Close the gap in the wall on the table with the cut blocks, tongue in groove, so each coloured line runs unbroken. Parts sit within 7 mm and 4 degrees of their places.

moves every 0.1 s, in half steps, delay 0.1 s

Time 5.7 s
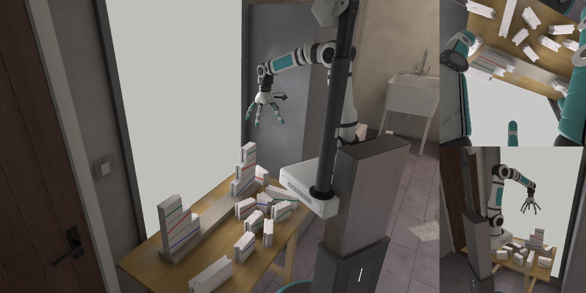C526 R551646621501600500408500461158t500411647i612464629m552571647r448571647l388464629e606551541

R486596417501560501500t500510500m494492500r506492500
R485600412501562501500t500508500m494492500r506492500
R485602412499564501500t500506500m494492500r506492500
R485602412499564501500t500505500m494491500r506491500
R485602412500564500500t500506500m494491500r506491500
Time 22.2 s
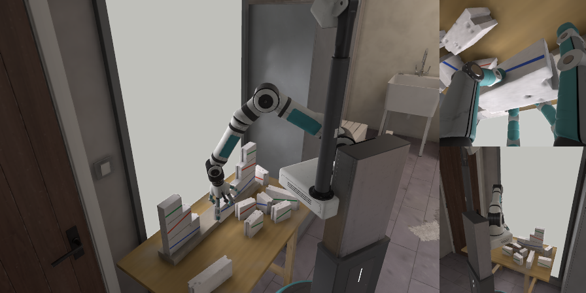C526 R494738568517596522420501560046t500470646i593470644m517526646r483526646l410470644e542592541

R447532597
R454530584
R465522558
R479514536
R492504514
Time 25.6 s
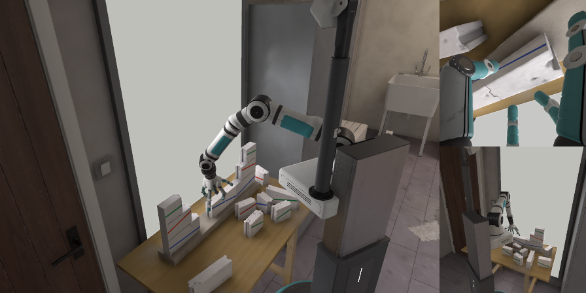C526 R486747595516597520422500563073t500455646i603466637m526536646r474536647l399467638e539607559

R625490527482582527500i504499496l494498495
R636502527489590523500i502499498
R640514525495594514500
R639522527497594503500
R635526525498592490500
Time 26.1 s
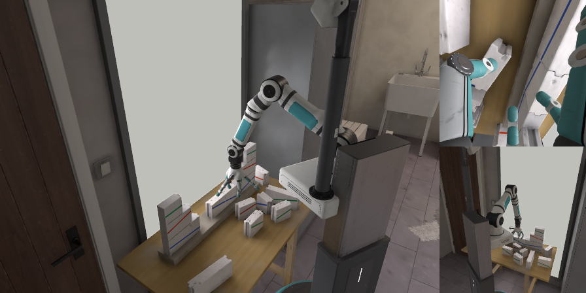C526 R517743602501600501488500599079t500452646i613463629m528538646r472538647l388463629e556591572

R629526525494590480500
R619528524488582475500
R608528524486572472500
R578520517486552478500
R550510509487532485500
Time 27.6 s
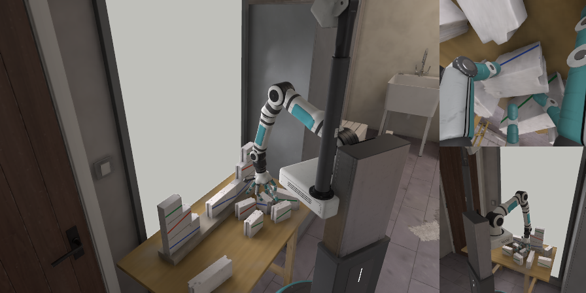C526 R557760609519596480573500568067t500458646i613463629m524534646r476533647l387463629e566605593

Rt500501499m500499499r501499499
R503502500t500511494i498501502m496491495r505493495l503501503
Rt500522488i495502504m491483491r510487491l506502505
R503498500t500526486i494502505m488479489r512483490l506502505
Rt500519491i497501503m492485493r507489494l503501503
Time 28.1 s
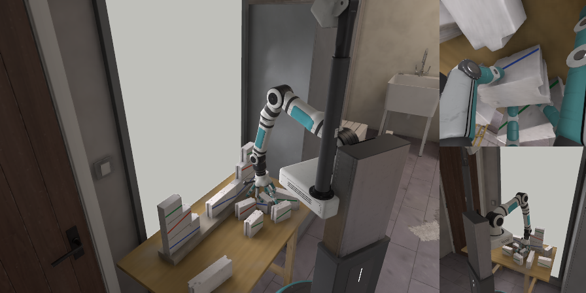C526 R557764609519596480573500568049t500467645i612464630m519529645r483524644l389464631e566608594

Rt500506498i502499498m499496499r500496499l498499498
R501494499t500499501i504499497m503502501r496500501l496499497
Rt500498500m503503501r496500501
R501494499i503499497r496500501
R503494500t500499499m502502500r497500500
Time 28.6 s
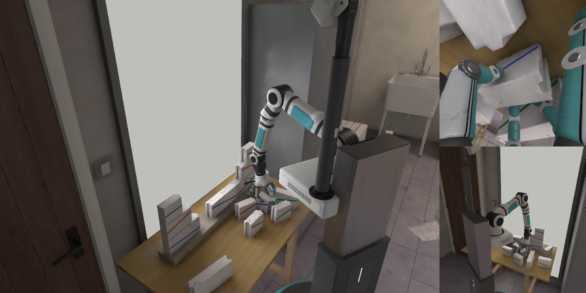C526 R556764609519596480573500568049t500466646i609465633m518529645r485525644l389464631e566608594

R503492500t500497500m503503500r497502500
R501486499t500493501i503499497m505506501r493508501l499500499
R501478499t500489501m507508501r491512501l499499499
R503458497500498500500t500491501m506506501r493510502
R504444499r495506501l498499498
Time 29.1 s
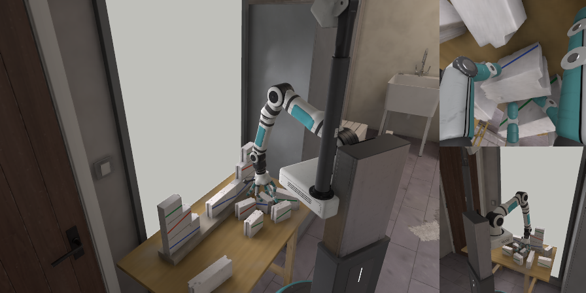C526 R556761609519596480573500568066t500458646i609465633m523535646r477532645l389464631e566605593

R503456500500498500500r498503501
R503478500500496500500t500499500m501501500
Rr499501500
hold
Rm501500500
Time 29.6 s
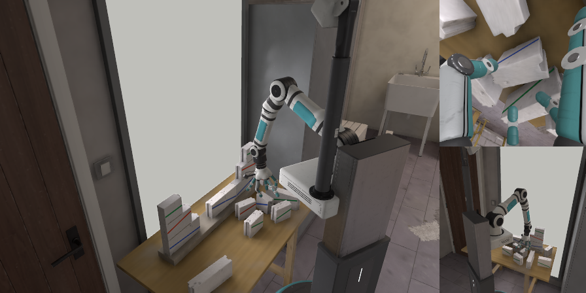C526 R557753609519596481571500570078t500453646i609465633m527538646r473538646l388463630e568598590

hold
R503500500499498501500t500501500i504499496m500499500r501499500
R501514501499494501500t500505500m497496500r503496500
R501530501500492500500t500508500m495493500r505493500
R501544501500492500500t500510500m494491500r506492500
R501548501500494500500t500510500m493491500r507491500
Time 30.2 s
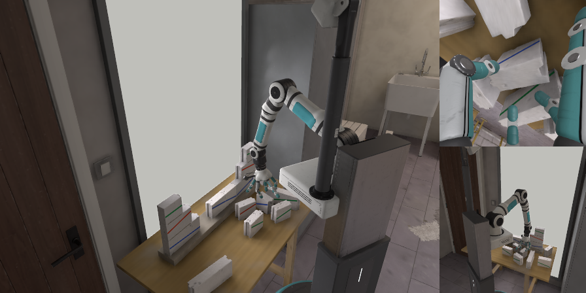C526 R557756610520596481569500572070t500457646i609465633m526535646r475535646l388463629e567601591

R501536501t500511500m493491500r507491500
R500518500t500504499i503499497m498497499r502497499
R501506499t500515493i501500499m495489495r506491495l502501502
Rt500524486i498500502m490481489r511485490l505502505
Rt500526486i495501504m489479489r511485491l507503506
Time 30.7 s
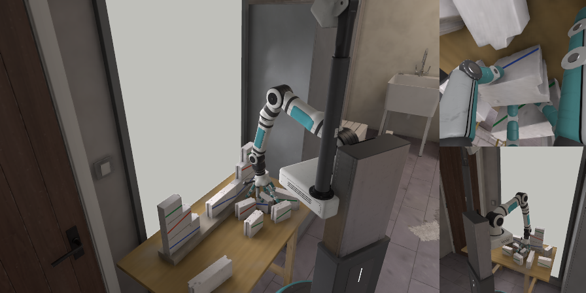C526 R556764610521596481567500574049t500467646i609465633m518529646r482524645l388463630e565608594

Rt500527486i495501504m489477489r510483491l507502506
R503494500i495502504l506502505
R503478500i496502503m491478490r507482492l506502505
R501454499i497501502
R499416499500498500500
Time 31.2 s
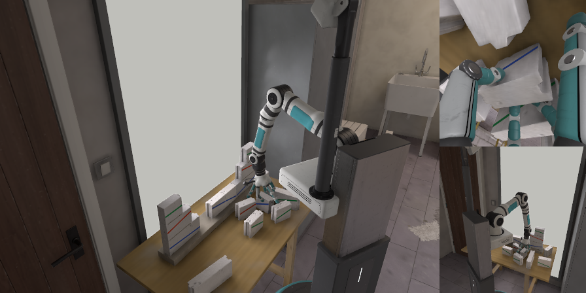C526 R556764610521596481567500574044t500469645i603467638m516526645r487524643l396466637e566607593

R493384496500494500500i497501502m492478490r505481491
R470370485500482500500
R443376472500466500500i497501502
R415398461500450500500
R395422453499440499500m493477490r504480491
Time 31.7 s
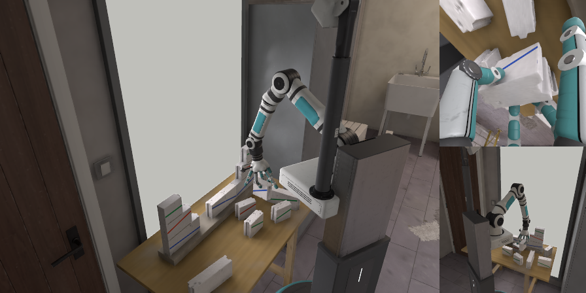C526 R550735607522596485556500583044t500468645i598468641m516526645r486524644l400468640e568585580

R383444448499432499500
R378460445500428500500
R373472444499426501500i499500501m495477489r503480491
R372482442499424501500
R373492444500424500500t500528485i500500499
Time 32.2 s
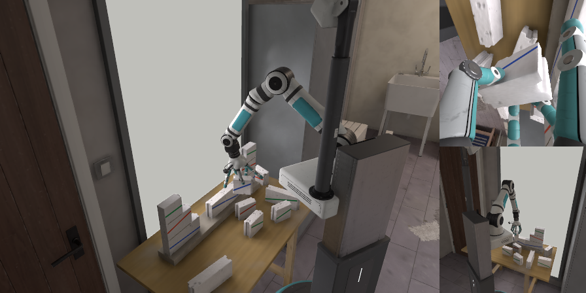C526 R519721594528596501497500600044t500468645i597468642m516526645r486523644l400468640e557581561

R375500442500424500500i502499498m495477490r502481492
R375508442499426501500
R376514443499426501500
R383520448500430500500
R398524453501438501500m496477490r501480492
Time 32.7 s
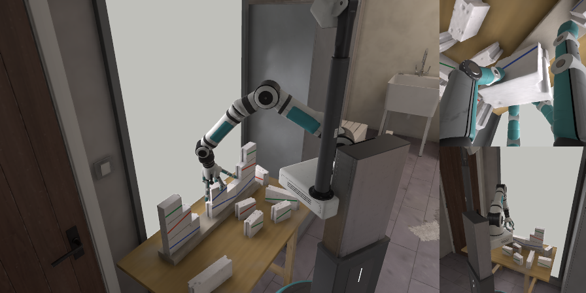C526 R484723579522596518433501575044t500468645i595469643m517525645r486523644l400468640e543592548

R432526467500458503500
R462522482500476503500
R486510495499490501500m497477490r500480492
R499500499
hold
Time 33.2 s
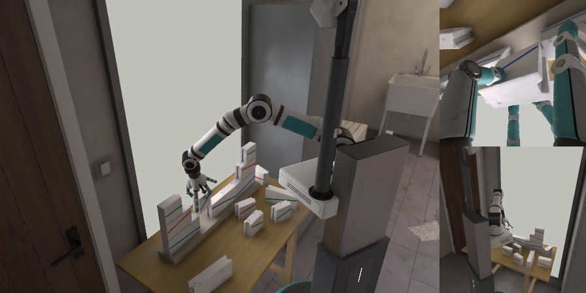C526 R467729572514596525412501547044t500468645i595469643m517525645r486523644l400468640e536603542

hold
Rt500528485m498477490r499480491
hold
R503494500501504501500
R501490501501510501500m499477491r498480492
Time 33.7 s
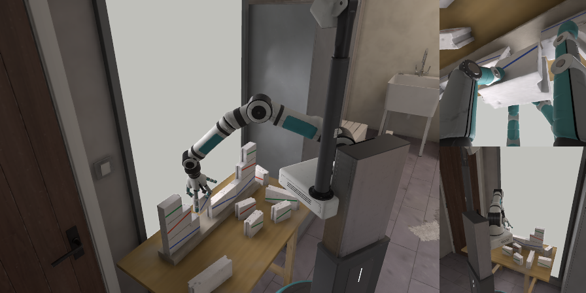C526 R467729572514596524412501547044t500467645i595469643m517525645r486522644l400468640e536603542

R501492501503510500500
R501498501
R503502500
Rm500477491r497480492
hold
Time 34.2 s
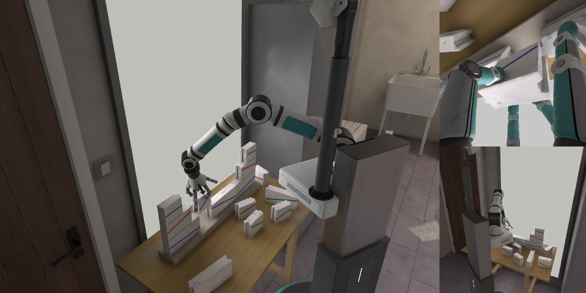C526 R467729573515596525415500552044t500467646i595469643m517525645r486522644l400468640e535604543

hold
hold
R503496497m501477491r496480493
hold
hold
R504494499r495479492
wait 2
Rm502477491
R503500500
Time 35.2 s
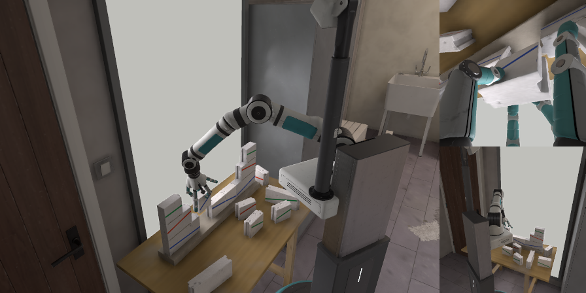C526 R467729573515596525415500552044t500467646i595469643m517525645r485522644l400468640e535604542

R503504500500502500500
R503506500m503477491r494479492
R501504499
R501504499
R501506499
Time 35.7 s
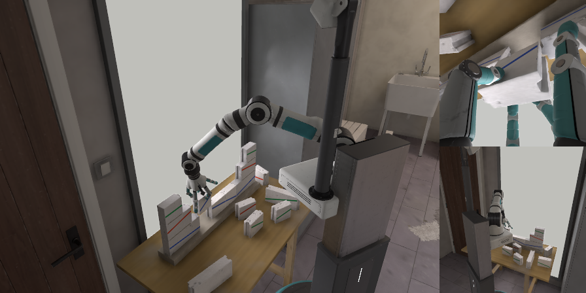C526 R467731573515596525415500553044t500467646i595469643m518525645r484522644l400468640e535605543

R504508499
R504506499
hold
Rm504478492r494480493
R501496499
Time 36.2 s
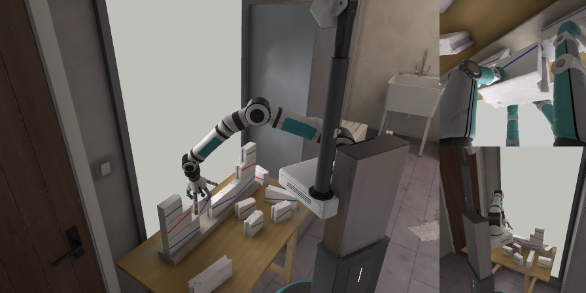C526 R467733573515596525415500553044t500467646i595469643m518524645r484522644l400468640e534607543

hold
R503498500
R503508500
R503520500t500529484r493479492
R501536499
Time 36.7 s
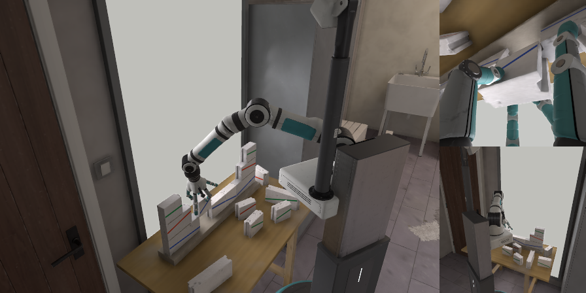C526 R467734573515596525415500553044t500467646i595469643m518524645r484522644l400468640e534607543

R503548497
R503556497
R503554500
R503546500
R504538499
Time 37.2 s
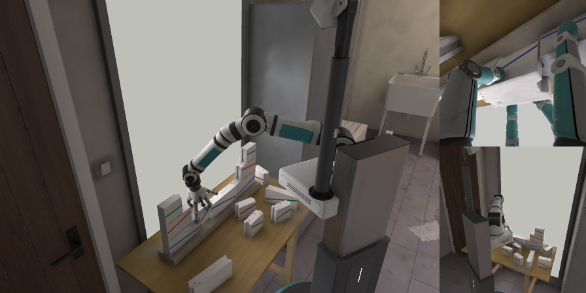C526 R467748573516596525415500553045t500467646i595469643m518524645r483522644l400468640e531618543

R501526499
R503516500
R503508500500500500500
hold
Rm505478492r495480492
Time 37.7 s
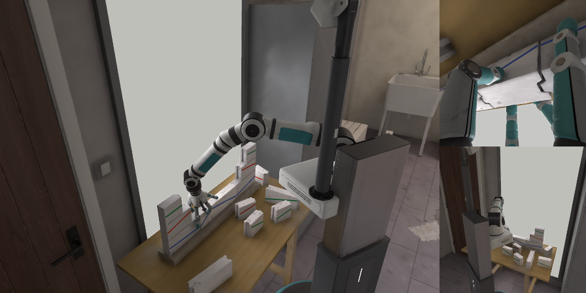C526 R467755573515596524414500552045t500467646i595466642m518525645r482521644l400468640e530623544

hold
Rt500523489i503502499m501484495r500486495
Rt500508497i501500499m500495499r500495499
Rt500499500i501500500m501500500r499500500
R501496499m501500500r499500500
R503496500i501501500m501500500
R503494500t500500499i502500499m502500500r499500500
R503490500t500498500i502501499m503503500r497503500l498499499
R506480503t500493500i507500496m507507500r493509501l495498496
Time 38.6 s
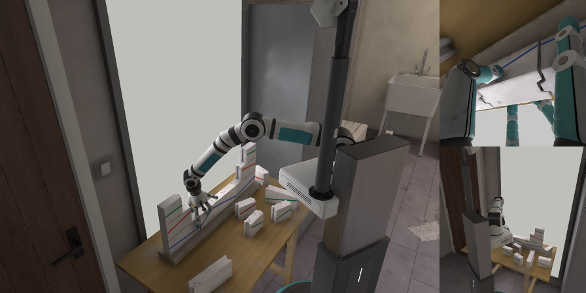C526 R467754573515596525415500552049t500464646i596465642m518526646r482523645l400468640e530623544

R509464508t500488500i514500490m508510500r491513501l492497493
R517432514499498501500t500488500m508511500r492513501
R521400515499494501500t500493501i512498490m505507501l494498495
R527380501496478501500t500498501i507498494
R531380480492462503500i506498494l495499496
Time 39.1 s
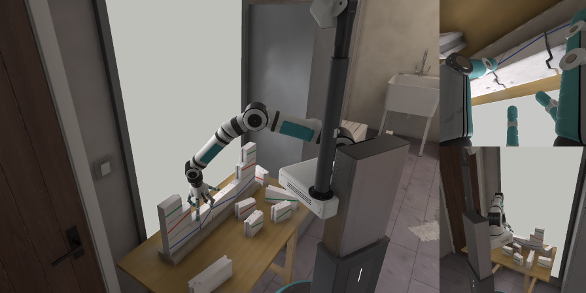C526 R469741575514596524414500550079t500451646i607465634m528538646r472538646l396466637e534610545

R531398452489440503500i504499496
R529424428484424502500i503499497l496499497
R524454409483416500500i502499498l496499497
R519476401483414497500l496499496
R514494397486412495500i504499496l497499497
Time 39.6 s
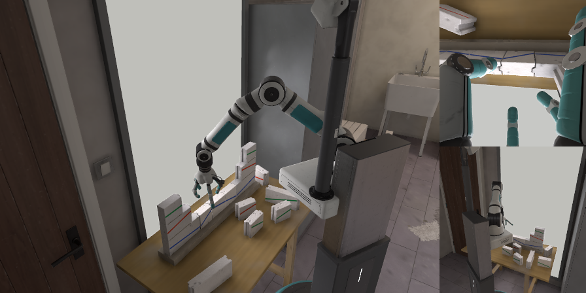C526 R476718561499599517400500496082t500451647i610464632m529539647r472539646l391465633e547583539

R513504395486410495500l496498496
R511512391487410493500l496498496
R511520388490410493500
R510528384494408492500
R509532383496408493500
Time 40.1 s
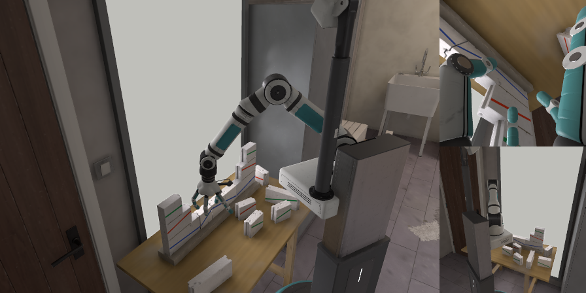C526 R478720532497600503435500424082t500451647i610464632m529539647r472539646l388464630e549580529

R507536381497408494500
R507540381497408497500
R507546381499408499500
R506548383499410501500
R504546390499416501500
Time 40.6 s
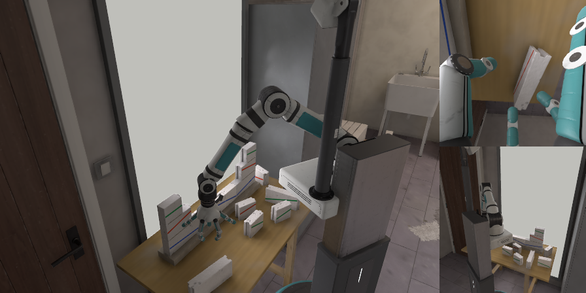C526 R480729504500600500506500400082t500451647i610464632m529539647r472539646l388463630e544589513

R505542404499428501500
R503532431499448501500
R502520458499468501500
R501506482499484501500
hold
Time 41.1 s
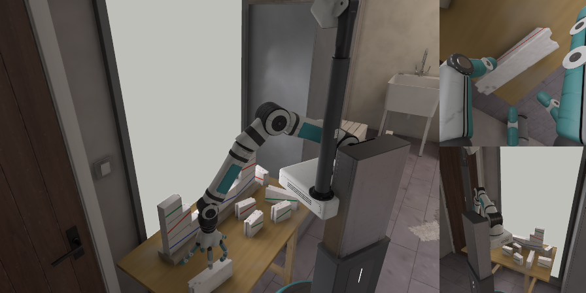C526 R480740478500600500566500425082t500451647i610464632m529539647r472539646l388463630e541598500

R501498501
hold
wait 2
R500498503
R501500504
hold
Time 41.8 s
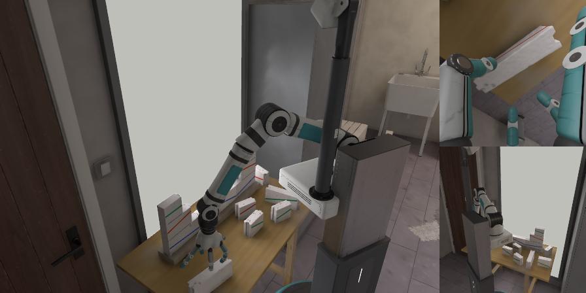C526 R480741478499600500568500427082t500451647i610464632m529539647r472539646l388463630e541598500

R501498501
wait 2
R501518501t500504500i502499498m498497500r502498501l499500499
R503542503t500508500m495494500r504495501
R503566503t500510500m494492500r505492501
R503580503500502500500t500511500m493491500r506491500
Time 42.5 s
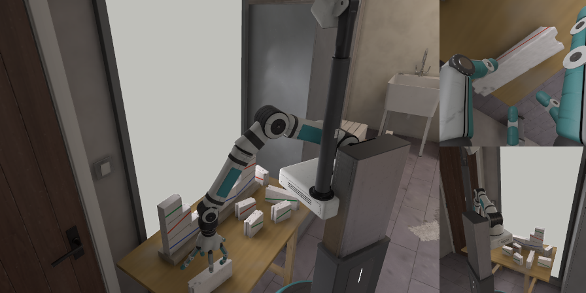C526 R480744478500600500568500426078t500453647i610464631m528538647r472538647l389464631e540602500

R501580501t500511500i502499498m493491500r507491500
R501568501t500506500m493491500r507491500
R501544501t500506500m497495500r504495500
R504522501t500502499m499498499r501498499
R501506501500500500500t500513495i499500500m495491496r504492496l499500499
